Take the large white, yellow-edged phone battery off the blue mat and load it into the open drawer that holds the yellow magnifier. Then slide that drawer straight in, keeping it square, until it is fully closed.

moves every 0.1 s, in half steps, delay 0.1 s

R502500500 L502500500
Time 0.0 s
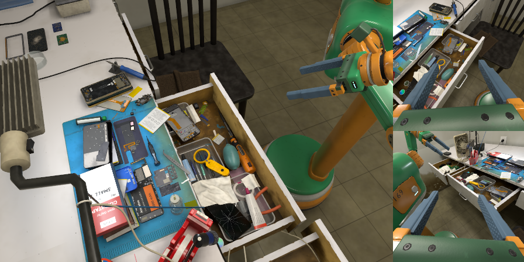C557 R556619463488531406406526521080e610620512 L558622362435565539550499586080e616628328

R502506500 L502504500
R502518500e500518500 L502518500e500518500
R502534500e500534500 L502534500e500536500
R502546500e502544500 L502546500e502548502
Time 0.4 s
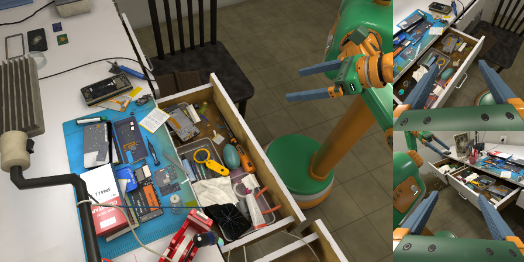C557 R556622463488531406406527521080e610621512 L558625362435565539550499586080e616630328

R502544500e502540500 L502544498e504544503
R502540500e502538500 L502540498e504540501
R502538498e500540500 L504540501e500538500
R502540498e500540500 L502540500e500540500
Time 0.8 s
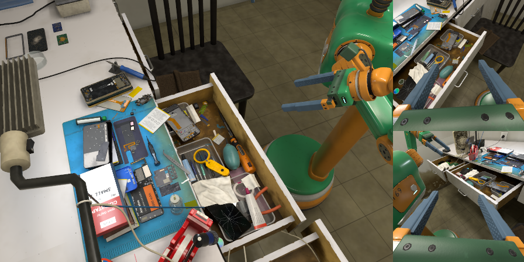C557 R556631463488531406406527521080e610630512 L558634362435565539550499587080e617639328

R502538500e500538500 L502536500e498538500
R504532501e500536500 L502532500e498532498
R504520501e498528500 L502520500e495522495
hold
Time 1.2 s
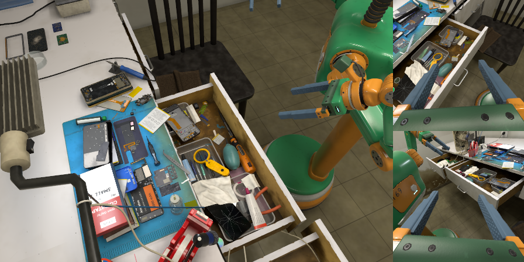C557 R556639463488531406406527521080e610638512 L558642362435565539550499586080e617647328

hold
hold
hold
hold
L489504502500496500500
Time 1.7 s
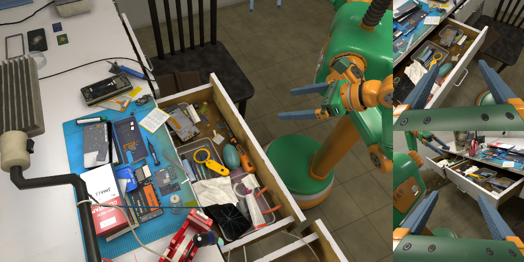C557 R556639463488531406406527521080e610640512 L558642362435565539550499587080e616648328

L475508505500490498500
L447514512499480496500
L424520515499472496500
R500500500 L409524518501466496500
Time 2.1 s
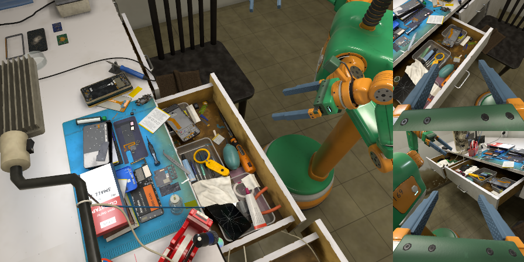C557 R556639463488531406406527521080e610640512 L552644363433567533543498590080e614645327

L402526519500462498500
L402526521500462500500e412448493
L402526523500462500500e381464503
L404526522500462502500
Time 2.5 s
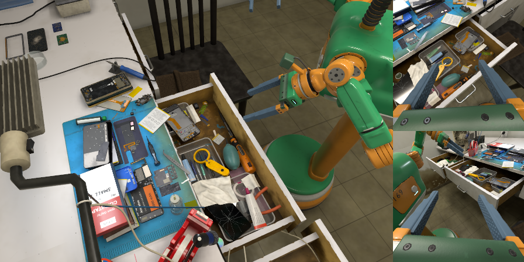C557 R556639463488531406406527521080e610640512 L531650366430570515519499598080e601634324

L404526522499462504500
L408526520501462506500
L411526519501460506500e382540570
L413526517497460505500
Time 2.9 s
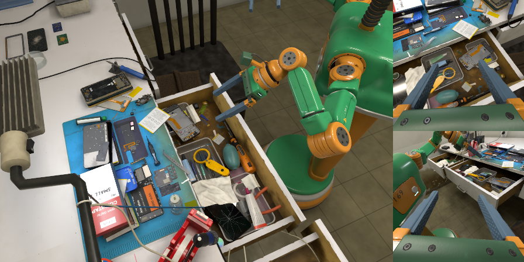C557 R556639463488531406406527521080e610640512 L511655370428569495493500600080e572636332

L417524518495462507500
L417524518494462509500e437516581
L415522518494462509500e447498583
L419518516494464511500e457484581
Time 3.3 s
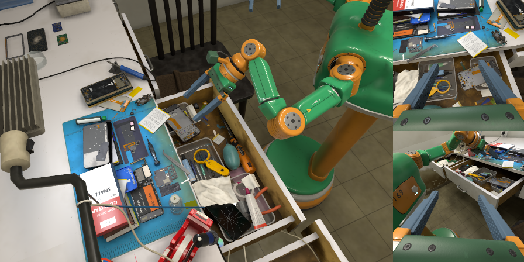C557 R556639463488531406406527521080e610640512 L492660374430566473465501594080e554642349

L419518516496466511500e464478589
Re498498500 L424516515495468513500e472476598
Re498498502 L432516513494470511500e480480608
L453508509496478509500e491486598
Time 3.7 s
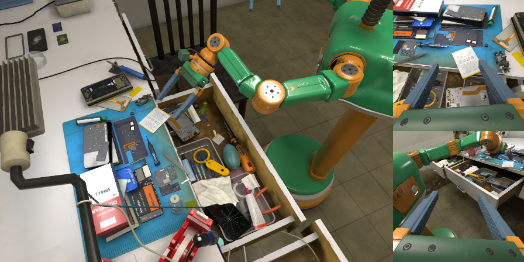C557 R556639463488531406406526521080e610640512 L474665377436562454442502582080e546637368

L473502505498488508500
L487498502499494506500
hold
hold
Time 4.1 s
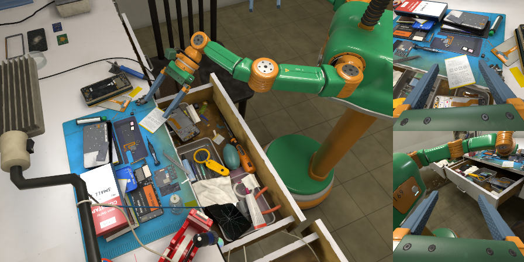C557 R556639463488531406406527521080e611640513 L466667378440558445433501574080e545636383

hold
hold
L504500499
L503506496
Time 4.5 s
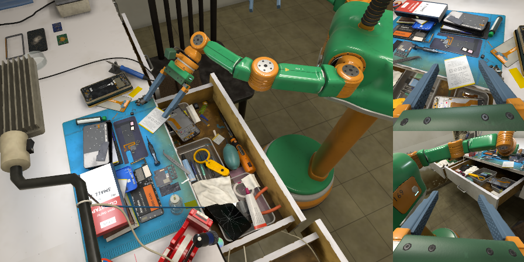C557 R556639463488531406406527521080e611640513 L466666378440557445433501574080e545636384

L498518489500498502500
L493532484499496504500
L491542482497496504500
L495540485
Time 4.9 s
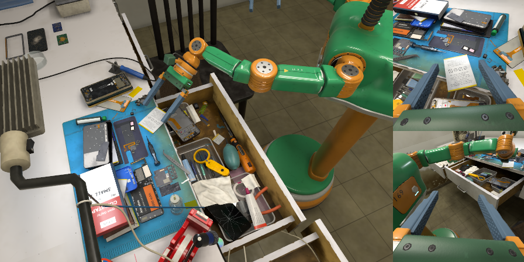C557 R556639463488531406406527521080e611640512 L465670376440556444432500573080e545638384

L498530489e502508513
L501516494500500502500e500502510
hold
hold
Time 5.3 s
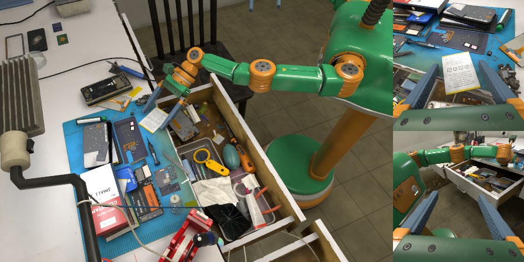C557 R556639463488531406406527521080e611639513 L463677374440555442431500572080e545640387

R502500498
L504500499502500500494
hold
hold
L502502498500500500494
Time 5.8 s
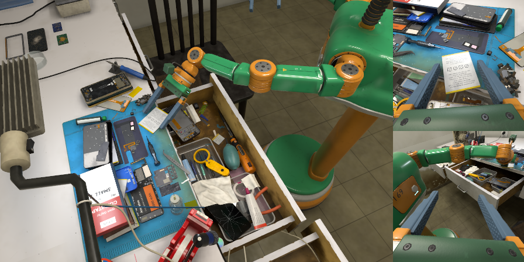C557 R556639463488531406406527521080e611639513 L463677374440555442431500572074e545640386

hold
L505502497500500500494
hold
L505500497500500500494
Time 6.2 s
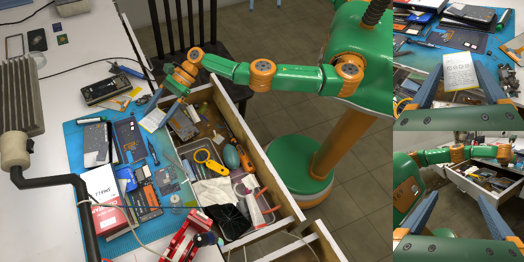C557 R556639463488531406406527521080e611639513 L463677374440555442431500572063e545640387

hold
L502500498502500500494
hold
L504500499500500500500
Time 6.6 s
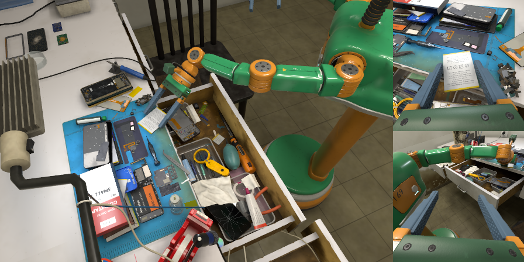C557 R556639463488531406406527521080e611639513 L463677374440555442431500572063e545640386

hold
hold
hold
hold
L506488499
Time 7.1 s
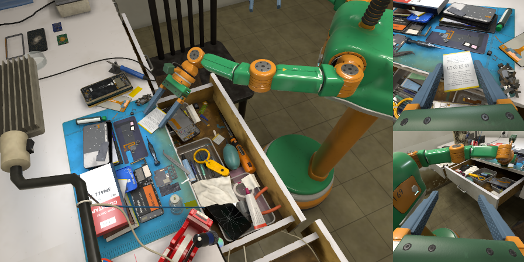C557 R556639463488531406406527521080e611639513 L463677374440555442431500572063e545640387

L510476500502500498500
L521464506503502496500
L536460511505508493500
L558480518509514487500
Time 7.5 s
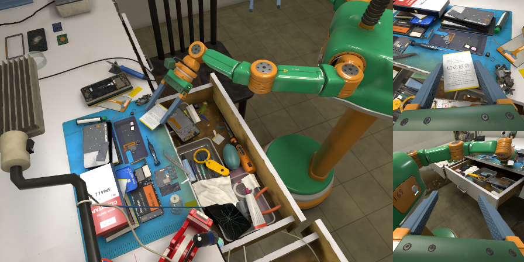C557 R556639463488531406406527521080e611639513 L466672376440557444432500573063e545638383

L575504523512518482500
L584518527513520478500e511488437
L588524530513520474500e513492447
L592526531516522473500
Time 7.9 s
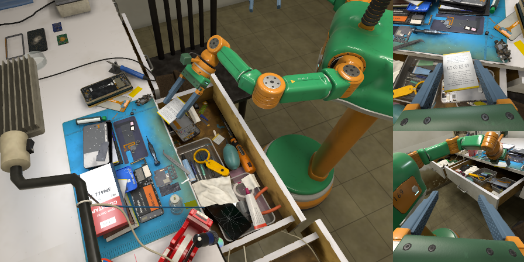C557 R556639463488531406406527521080e611640513 L481673381441568458443501582063e546634367

L592524531515522475500
L588524530513520476500
L578522528513518478500
L557516520510514482500
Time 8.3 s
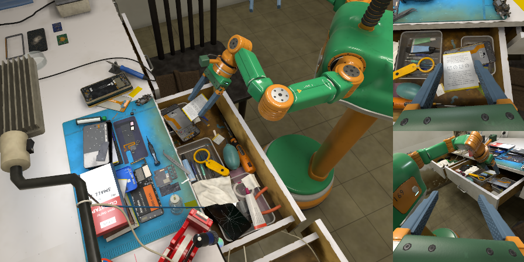C557 R556639463488531406406527520080e610640512 L500678388447581474457501590063e549635358

L538510512507510487500
L519506506
hold
hold
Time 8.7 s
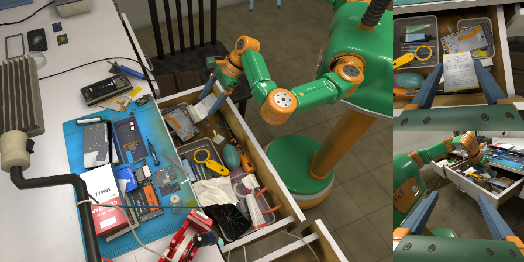C557 R556639463488531406406527521080e610640512 L506680390452586480462500593063e550635355

hold
L504510501501500496500
L508522500504500491500
L512542500507502483500
L515560499510502480500
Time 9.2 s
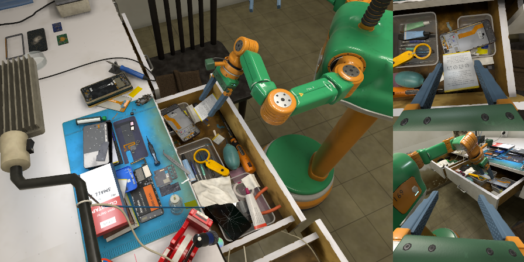C557 R556639463488531406406527521080e611640513 L507682390455587481462501593063e550636355

L511572498508500481500
L504574499507500485500
L502564498504500489500
L502550498504500491500
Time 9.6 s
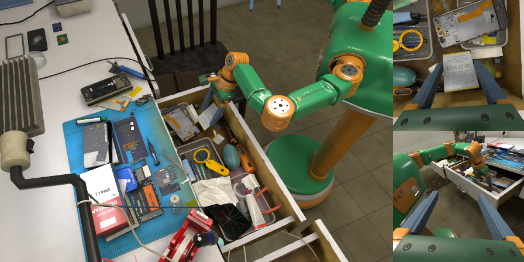C557 R556639463488531406406527521080e611640513 L508696390468594487463500593063e551641354

L504534501504500493500
L506526501504500493500
L506522501504500493500
L506520501504500493500
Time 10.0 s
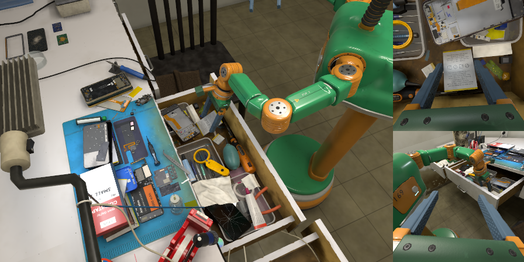C557 R556639463488531406406527521080e611640513 L509705390474596489463500593063e551644354

L506518501504500493500
L504514501503502495510
L504508501501502496508
L504504501500500498500
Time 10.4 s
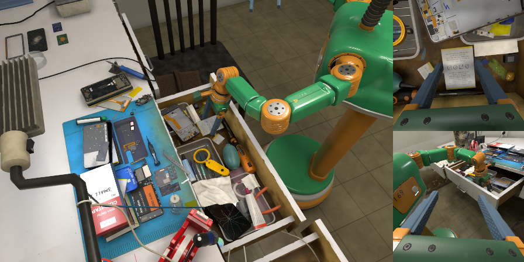C557 R556639463488531406406527521080e610640512 L509708390478597491463500593064e551645355

hold
L502504498
hold
hold
L502490498
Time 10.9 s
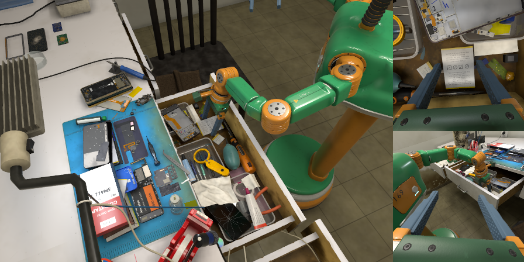C557 R556639463488531406406527521080e610640512 L510708390479597492463500593071e551645355

L502474498498500500496
L504444499
L509418498500500498482e499462496
L517402495501500496500
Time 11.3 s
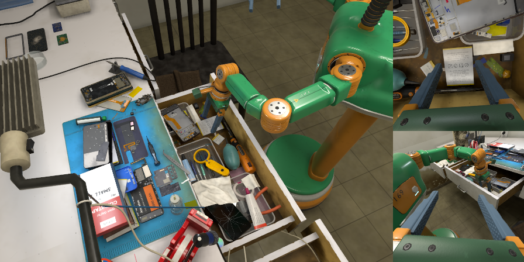C557 R556639463488531406406527521080e610640512 L510703390479597492463500593067e551643354

L530398492503500495481
L550410486504500493500
L569426479502500490488
L587454473502500490500
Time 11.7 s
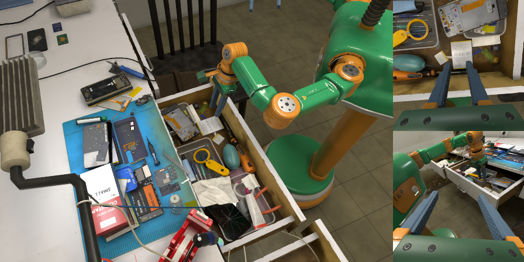C557 R556639463488531406406527521080e611640512 L516683389482598494463499593029e552635351

L598480467502500490491
L605494464502500490500
L604502462502500490493
L586520456
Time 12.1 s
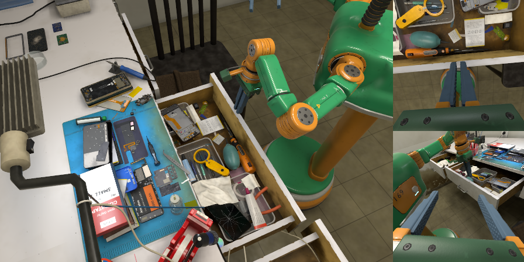C557 R556639463488531406406527520080e610640512 L535677383487599496463499593007e560634341

L563540449500498492500
L536558444
L511566445
L501554455
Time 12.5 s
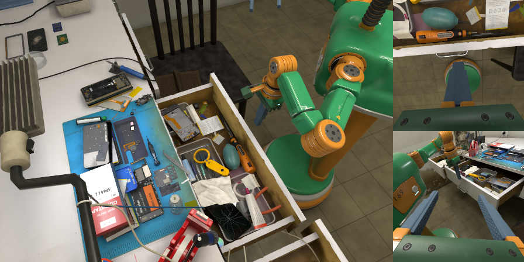C557 R556639463488531406406527521080e610640512 L549684373491600497463500593000e574636331

L500534471
L500516488
hold
hold
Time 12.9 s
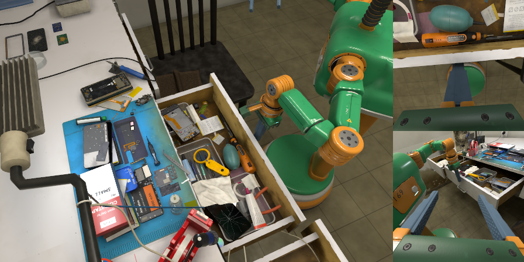C557 R556639463488531406406527521080e610640512 L549693367492600497463500593000e581636327

hold
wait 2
L504498501
hold
hold
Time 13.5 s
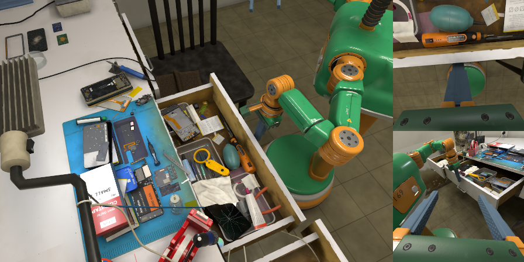C557 R556639463488531406406527521080e610640512 L549692367492600497463500593000e581636327

hold
L493500496
L483500493
L475500491500500502500
L466500487496500507500
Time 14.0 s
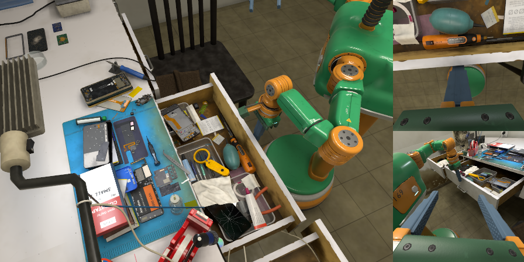C557 R556639463488531406406527521080e610640512 L547692366492600497463500593000e581636327

L438502475495500515500
L413502466491500523500
L398504459490500529500
L394504458488500530500
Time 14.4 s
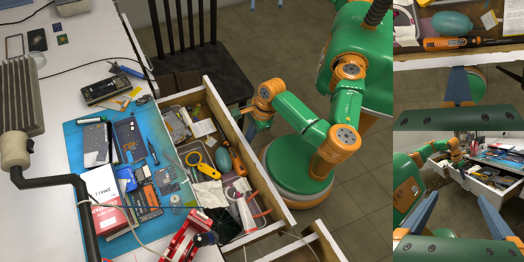C557 R557639464488531406406526521080e610640512 L538693362485599493463500593000e579637328

L394504458488500530500
L394502460490500531500
L396502461490500531500
L396500461488500530500
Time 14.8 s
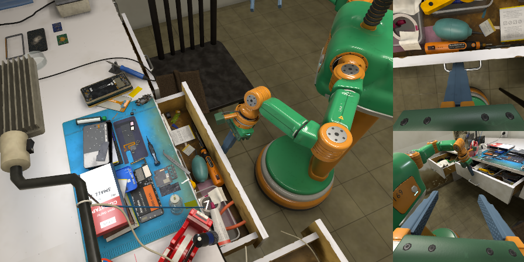C557 R557639463488531406406526521080e610640512 L520693355469594487463501593000e575637330

L398500461488500528500
L400500462490500529500
L416500469491500525500
L436500475492500519500
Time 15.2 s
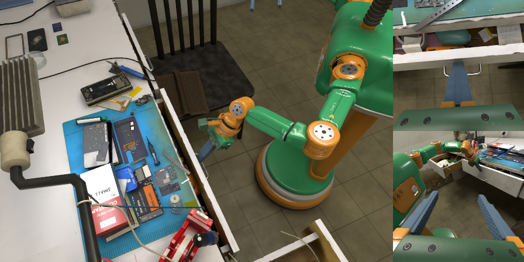C557 R557639463488531406406526521080e610640512 L498693346450584479463500593000e570639333

L455498483
L466498487
L473498491
L475498493
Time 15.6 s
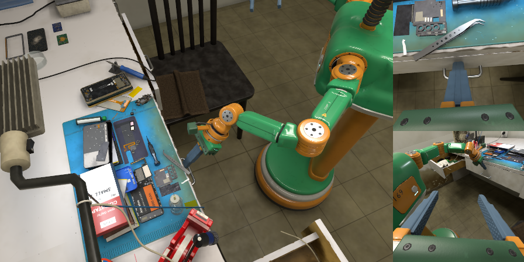C557 R557639463488531406406526521080e610640512 L489693343444580477462501593000e567640335

hold
hold
L481498494
hold
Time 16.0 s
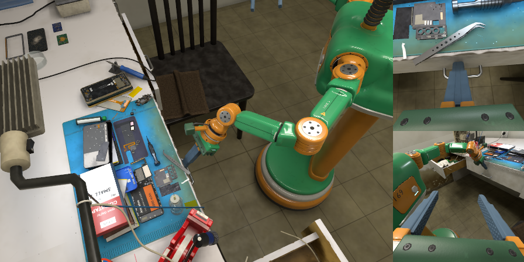C557 R557639463488531406406526521080e610640512 L488693342445580477462501593000e566641336

hold
hold
hold
L490498498
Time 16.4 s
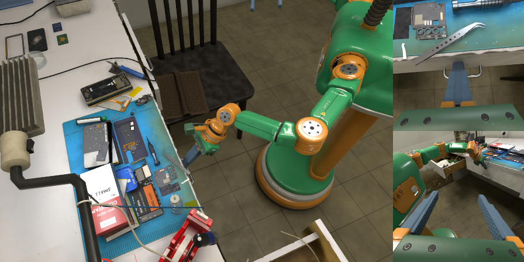C557 R557639463488531406406526521080e610640512 L488693342445580477462501593000e565641336

L504496503498502508516
L532490513
L560484524499500504540
L578472530500500502540
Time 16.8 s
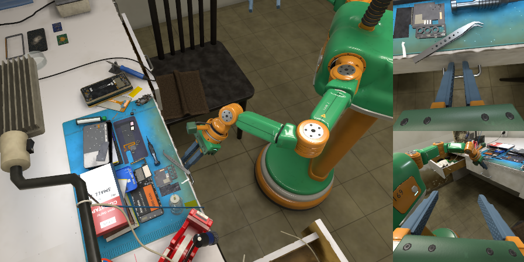C557 R555639463488531406406527521080e610640512 L490693344443579477463501593016e568640334

L576470527500500500540
L557478520502500500524
L536488513
hold
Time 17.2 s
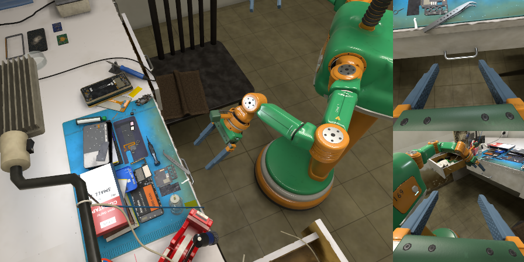C557 R557639463488531406406527521080e611640512 L504688349442578477463500593080e576637329

hold
L504498501
L504498501
hold
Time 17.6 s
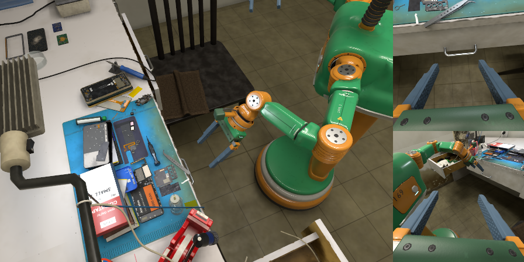C557 R556639463488531406406527521080e610640512 L506687350442578477463500593080e577637329

hold
hold
hold
hold
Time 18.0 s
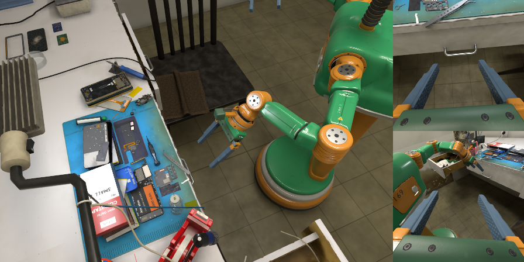C557 R556639463488531406406527521080e610640512 L506687350442579477463500593080e577637329

hold
hold
hold
hold
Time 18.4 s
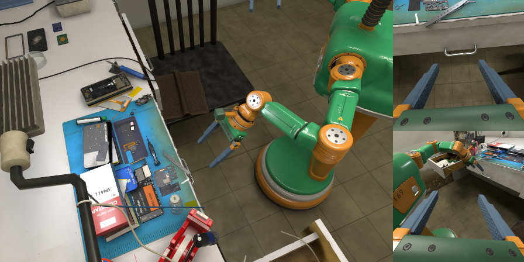C557 R556639463488531406406527521080e610640512 L506687350442579477463500593080e577637329

hold
hold
hold
hold
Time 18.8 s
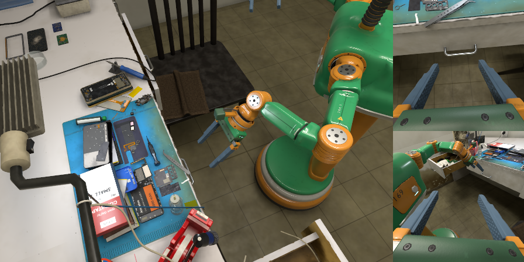C557 R556639463488531406406527521080e610640512 L506687350442579477463500593080e577637329

hold
hold
hold
hold
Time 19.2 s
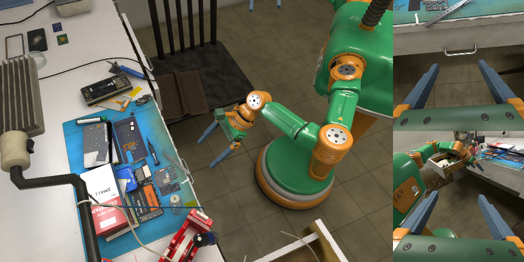C557 R556639463488531406406527521080e610640512 L506687350442579477463500593080e577637329

done
